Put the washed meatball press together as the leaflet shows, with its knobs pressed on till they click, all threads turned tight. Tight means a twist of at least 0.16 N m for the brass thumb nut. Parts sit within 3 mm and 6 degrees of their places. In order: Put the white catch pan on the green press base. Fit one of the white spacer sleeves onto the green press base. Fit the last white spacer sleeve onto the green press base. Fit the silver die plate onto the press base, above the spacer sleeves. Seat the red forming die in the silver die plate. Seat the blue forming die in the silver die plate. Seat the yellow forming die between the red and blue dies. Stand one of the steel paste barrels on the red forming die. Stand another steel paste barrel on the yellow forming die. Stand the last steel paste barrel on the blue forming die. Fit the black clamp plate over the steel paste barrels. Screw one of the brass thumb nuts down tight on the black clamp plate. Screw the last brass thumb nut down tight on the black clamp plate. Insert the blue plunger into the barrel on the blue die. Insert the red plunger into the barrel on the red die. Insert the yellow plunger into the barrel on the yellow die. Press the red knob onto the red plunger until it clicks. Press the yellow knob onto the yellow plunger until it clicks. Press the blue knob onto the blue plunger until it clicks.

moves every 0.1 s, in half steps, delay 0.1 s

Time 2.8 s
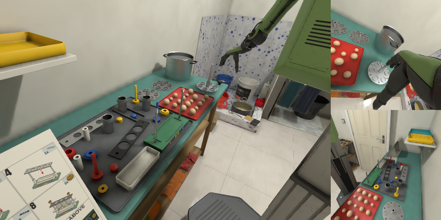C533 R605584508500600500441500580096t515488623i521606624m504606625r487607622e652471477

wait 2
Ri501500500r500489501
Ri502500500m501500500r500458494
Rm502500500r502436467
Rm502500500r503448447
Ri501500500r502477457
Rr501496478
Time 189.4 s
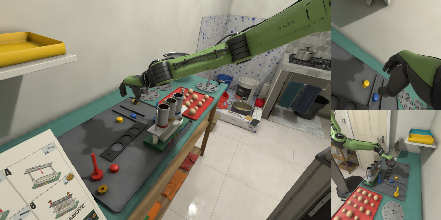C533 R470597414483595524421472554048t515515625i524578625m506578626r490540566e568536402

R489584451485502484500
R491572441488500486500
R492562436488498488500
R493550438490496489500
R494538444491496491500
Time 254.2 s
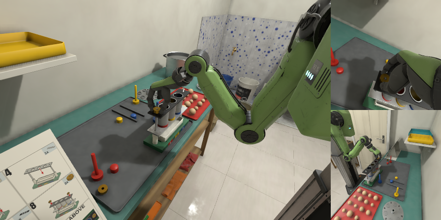C533 R500588385490599486420500560020t514529624i524563625m507565625r490543556e579589365

Rt507520494i498490497m499490496
Rt499500500i500499500m500499500
Rt498498500i500501500m500501500
R500500503t499497500i500503500m501502500
Rt500497500i499504500m500503500
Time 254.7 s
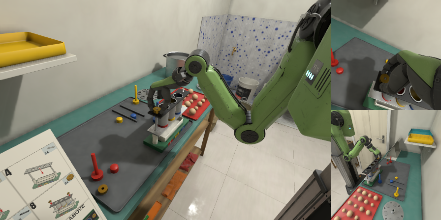C533 R500588385490599486420500560024t514527624i525565626m506566625r490543556e579589366

R502500501t501493500i499507500m500507500r500499502
Rt501495500i499506500r500499505
Rt501497500m500503500r500497506
Ri500501500r500498506
Rr500499505
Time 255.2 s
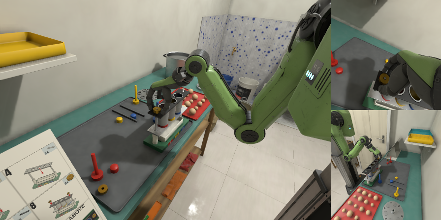C533 R500588386490599486420500560037t515521624i524573626m506573625r490540561e579589366

hold
hold
Rr500500501
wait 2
R500500497504492498500
R500500497511484495500
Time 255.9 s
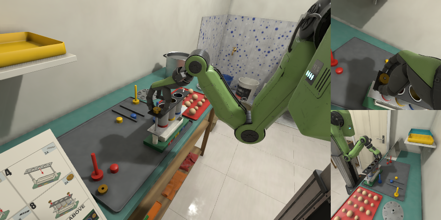C533 R500588386490599487420500560037t515521624i524572626m506572625r490540566e579589366

R500500497515476493500
R499500494515474493500
R499500494517472493500
R498500496517470493500
R500500497517470493500
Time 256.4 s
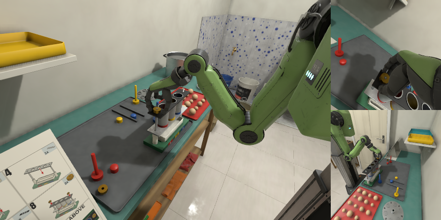C533 R501588385497600499409498541037t515521624i524572626m506572625r490540566e578588364

R500500497517472493500
R498500499516474494500
R497500498513476495500
R497500498511480495500
R498498499510484497500
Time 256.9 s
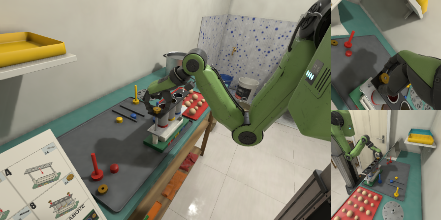C533 R500588385502599513402499518037t515521624i524572626m506572625r490540566e576588363

R500498500507490497500
hold
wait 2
Rt500504500i500494500m500495500
R500502497
Rt500504500i500494500m500495500
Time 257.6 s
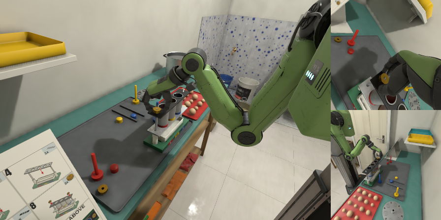C533 R500588385502599517401500512035t515521624i524571626m506572625r490540566e575588362

Rt500503500i500494500m500495500
R500500500t500503500i500498499m500495500
R500500500498502499500t500503500i500499499m500495500
R502500501493510500500t500505499i499495499m500497499
R502500501488520503500t502520494i498487497m499491496r500501498
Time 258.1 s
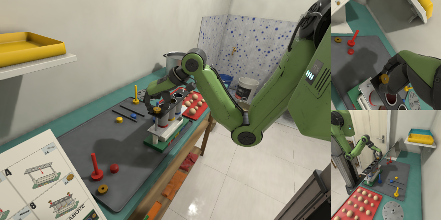C533 R500588385502599516401500513025t515526624i524566625m506565626r490540566e575588362

R500500503485524504500t503527491i497484496m499487494r500500497
R502500504485524504500t504528490i498484495m499486494
R502500504485524504500t506531488i497483494m499485493r500500497
R502500504487524505500t508534486i497482493m499483492r500500497
R502500504487524505500t509536484i496481492m499482491
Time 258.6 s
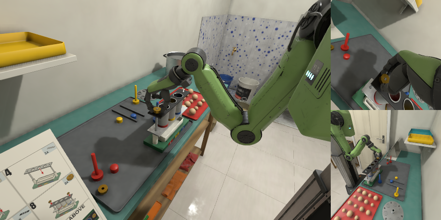C533 R500588385501600504405500532021t511528624i524563625m506564625r490540563e575588364

R504500505485526507500t510536484r500500497
R504500505485526507500i497482493
R505500506485526507500
R505500506487526508500t510534485r500501498
R504498505489524509500
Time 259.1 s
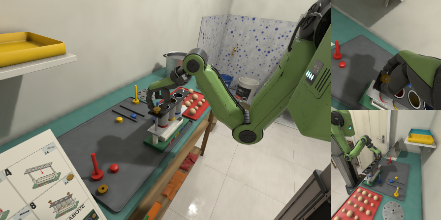C533 R500588385495599491414500551019t512529623i524563625m504565624r490540559e577588365

R502498504493516507500
Rt511533485i496481492r500501499
hold
hold
Rt512533485r500501499
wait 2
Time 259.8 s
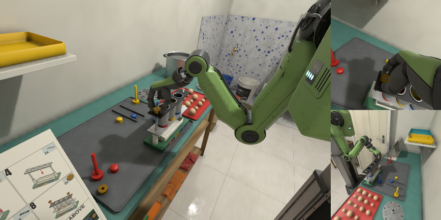C533 R500588385489598486420500560019t511530623i525562625m504565624r490543556e579589365

Rt513533485i495480492
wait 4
Rt514534485
hold
hold
Rt506518494i499489496m501490496
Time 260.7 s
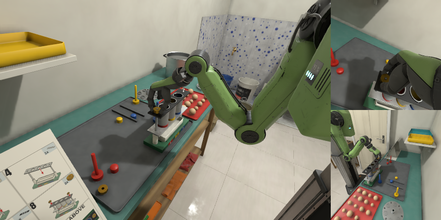C533 R500588385489598486420500560020t514529623i523563626m504564624r490543556e579589365

Rt498500500i500499500m500500501
Rt498499500i500502500m500502500
R502496504t498498500i499503500m500503500
R500484503t499497499i499504499m500504499
R502468501t500494500i499507500m500507500r500499502
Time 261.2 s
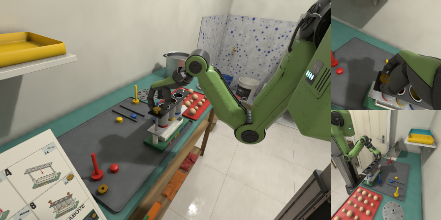C533 R500587385489598486420500561026t512526624i524567626m504567625r490543556e579589366

R500452500t502495501i500507500m501504501r500498506
R500444500500502500500i500504500r500497507
R498446499m502500501r500498506
R500456500t501500500m501500500r500500505
R500474500r500500503
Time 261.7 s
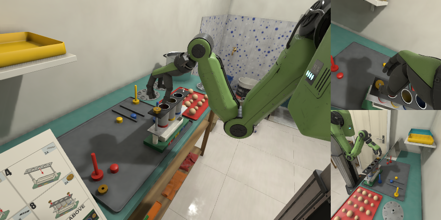C533 R500574385489598486421499561037t514521624i523573625m506572626r490540564e568585370

hold
R500498500r500500501
hold
B499500499
B492500493
B479500481
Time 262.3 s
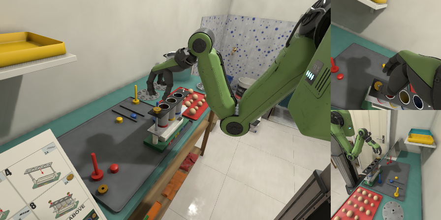C533 R500573385489598487421500561036t514521624i523573625m506572625r490540566e567585370

B463501466
R511496498501500503500 B450502453
B442503446
B439503445
B441503447
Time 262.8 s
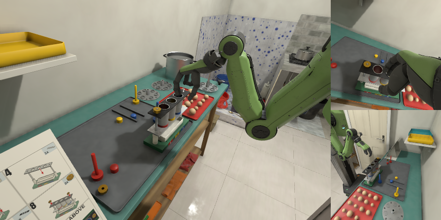C533 R529573390487598488429499570036t514521624i523573625m506572625r490540566e593585366

R496500498 B447503453
B458502463
B472501476
B488501491
R490504505 B498501502
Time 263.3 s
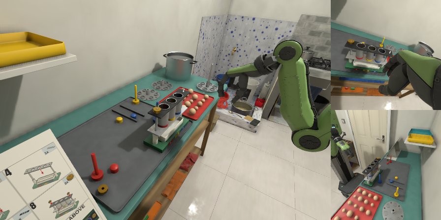C533 R565572389485598490440499580036t514521624i523573625m506572625r490540566e625585356

B501501513
B500501523
R501498496 B500501531
B500501539
B500501546
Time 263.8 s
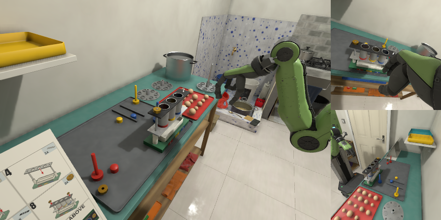C533 R560573385486598489436499577036t514521624i523573625m506572625r490540566e622585355

B500501553
B500501560
B500501566
B500501571
B500501576
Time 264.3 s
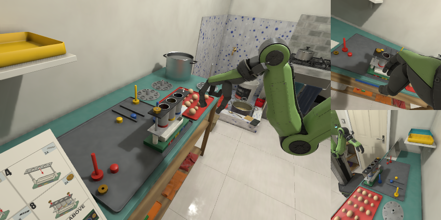C533 R542573368488598487422499563036t514521624i523573625m506572625r490540566e609585351

R498500499 B500501580
R498500499500498500500 B499501583
B499501586
B500501587
B500501587
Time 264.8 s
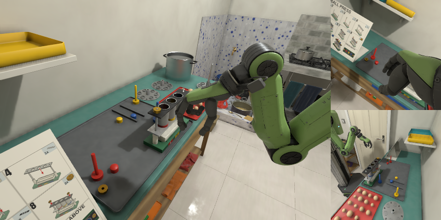C533 R523573337493598484407499538036t514521624i523573625m506572625r490540566e592585340

B500501586
B499501585
B499501583
B499501579
B499501575
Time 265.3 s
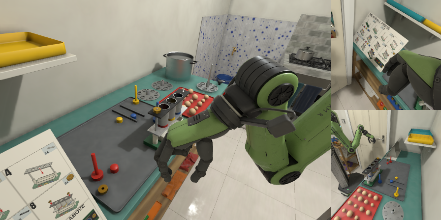C533 R514573300498598483400499508036t514521624i523573625m506572625r490540566e579585324

B499501571
B500501565
B500501558
B499501550
B499501543
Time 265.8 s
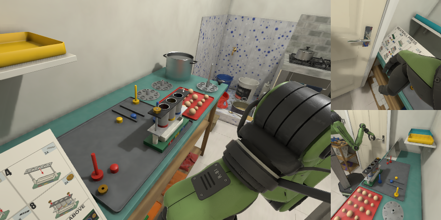C533 R515573269502598483401499483036t514521624i523573625m506572625r490540566e572585308

B499501537
R500500502500500500500 B499501528
B499501519
B500501511
R500498502500502500500
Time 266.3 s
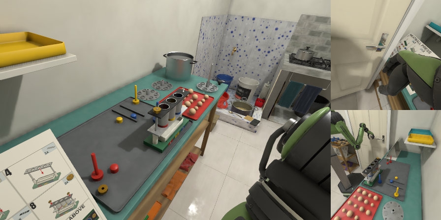C533 R518573255504598483404499471036t514521624i523573625m506572625r490540566e570585300

hold
hold
R502500500
R502500500500500500500
hold
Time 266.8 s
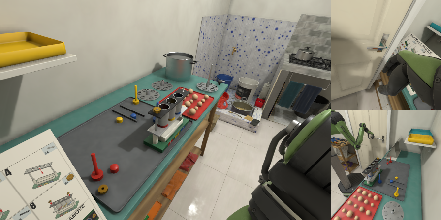C533 R518573255504598483404499471036t514521624i523573625m506572625r490540566e570585300

hold
R500504500 B500500500
R500518500e500518500
R500534500e498536498
R500542500e496544498
R498532500e498536498
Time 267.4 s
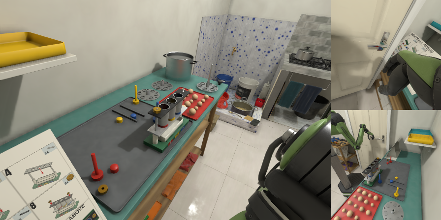C533 R518577255504598483404499471036t514521624i523573625m506572625r490540566e570589300

R500518500e498520498
hold
hold
hold
R500502500
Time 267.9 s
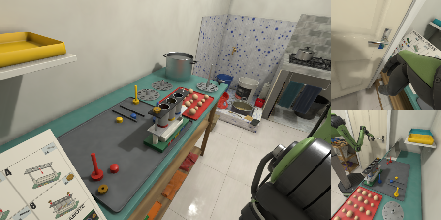C533 R518581255504598483404499471036t514521624i523573625m506572625r490540566e569593300

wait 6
R500500498
hold
hold
hold
B502500500
B512500500
B526500499
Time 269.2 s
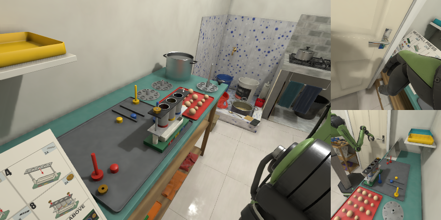C533 R518581254504598483404499471036t514521624i523573625m506572625r490540566e569593300

B534500496
B530499493
B516499492
B504499485
B498499475
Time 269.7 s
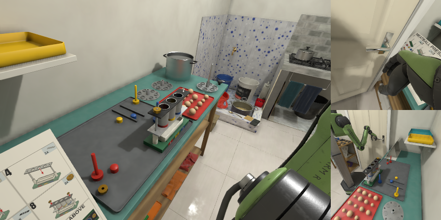C533 R506582246505598483404500472036t514521624i523573625m506572625r490540566e559593292

B498499469
B499499474
B498499490
B489499504
B475499514
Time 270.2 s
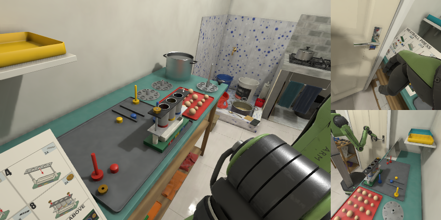C533 R506581257503598483402499479036t514521624i523573625m506572625r490540566e561593298

B466499517
B469499516
B483499509
hold
hold
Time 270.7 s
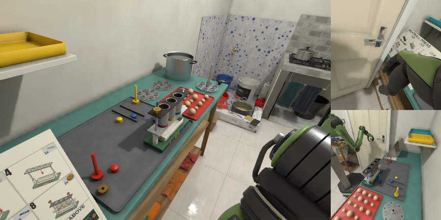C533 R519580260503598482403499475036t514521624i523573625m506572625r490540566e571593302

hold
hold
hold
hold
hold
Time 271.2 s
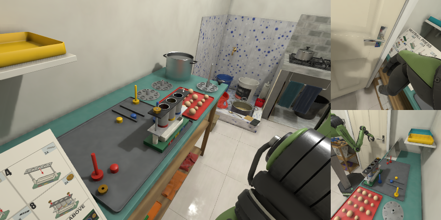C533 R518581259503598483403499475036t514521624i523573625m506572625r490540566e571593302

hold
hold
hold
R482510511504508498500 B500500500
R461522523508516496500
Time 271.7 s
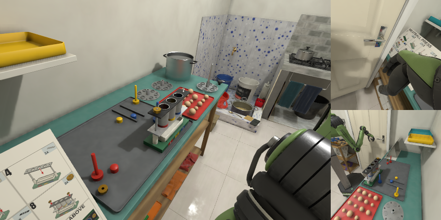C533 R518581259504598483403499476036t514521624i523573625m506572625r490540566e571593302

R441530538512522494500
R434532549514526493500
R430532559516530493500
R428530565516532495500
R431526571514532495500
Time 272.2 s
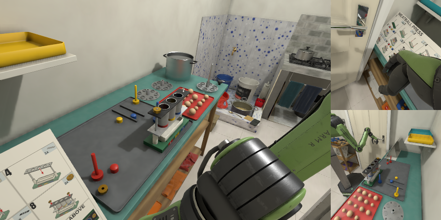C533 R502589271507599493400507498036t514521624i523573625m506572625r490540566e562590312

R431522577514532497500
R435516580512532500500
R437512582512534500500
R441508584512534502500
R443504588512532502500
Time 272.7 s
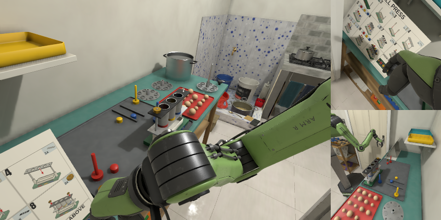C533 R485594291509600502404508528036t514521624i523573625m506572625r490540566e552584324

R447502590510532504500
R449500592510532504500
R453510592510532504500
R455524588508528504500
R461548576506520504500
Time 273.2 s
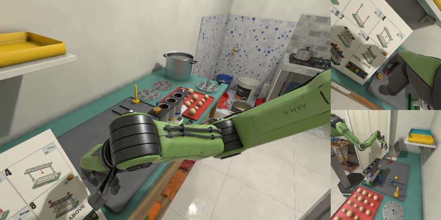C533 R471596314508599508416503555036t514521624i523573625m506572625r490540566e545576335

R468566561504512504500
R476578547
R479576537
R483570529500496500500
R485560525
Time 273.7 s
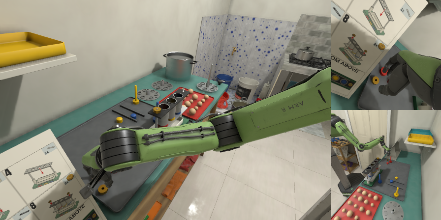C533 R464614328508599510421500561036t514521624i523573625m506572625r490540566e546575340

R489548520500496502500
R491536516500496502500
R496520508
R498506502
hold
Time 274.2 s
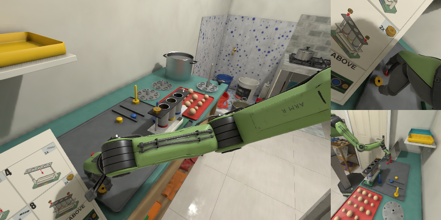C533 R461623332507599510419500558036t514521624i523573625m506572625r490540566e548576340

hold
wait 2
R500516500500494500500
R500532498500488500500
R502538498500486500500
R500530500500490500500
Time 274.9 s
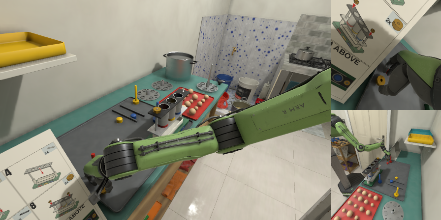C533 R461628331507599510416500554036t514521624i523573625m506572625r490540566e548577340

R500518500
R500506498500498500500
hold
hold
Rt501504500i501496500m500496500
Rt501505500m500495500
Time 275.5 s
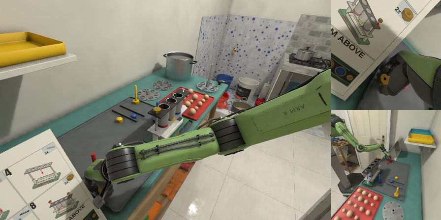C533 R461631331506599511414500551036t514521624i523573625m506572625r490540566e549578340

Ri500495500m500495500
Rt500504500i500495500m500495500
Rt500504500i500495500m500495500
Rt500501500i500495500m500499500
Ri500499500m500499500
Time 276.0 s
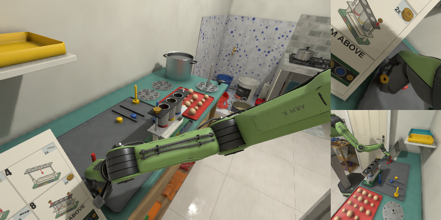C533 R461631331506599511414500551025t515526625i524566626m506566626r490540566e549578340

Rt500507498i499497499m500496498r500500499
Rt501514496i499495498m500493497r500500497
Rt501513497
Rr500500497
Rr500500497
Ri499494499
